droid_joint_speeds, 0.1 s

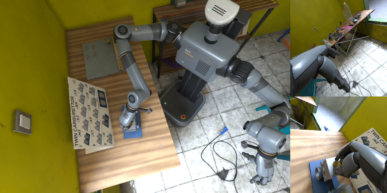R joints 93 60 -94 111 59 -61 84, 629 -81 144, 0 1 -100, 100 -1 0, 20, tips 15 26 124, 25 63 125, 6 62 124, -13 41 58. L joints -14 71 34 130 51 -104 64, 423 509 239, 1 0 -100, -64 -77 0, 96, tips 17 13 122, 29 -106 123, 6 -107 125, -18 -107 121. Torso joints 605. Base. Camera 710 149 1064, -27 -28 -92, -66 75 -3

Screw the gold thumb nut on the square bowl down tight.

[0.27, -0.74, -0.12, -0.52, 0.54, -1.32, 1.72, 0.94, 0.000, 0.000, 0.000, 0.000, 0.000, 0.000, 0.000, 0.000, 0.000, 0.000, 0.000, 0.000, 0.00, 0.00, 0.00, -0.01, 0.00, 0.00, 0.00, 0.00, 0.000, 0.000, 0.000, 0.000, 0.000, 0.000, 0.000, 0.000, 0.000, 0.000, 0.000, 0.000, -0.001, 0.000, 0.000, 0.00]
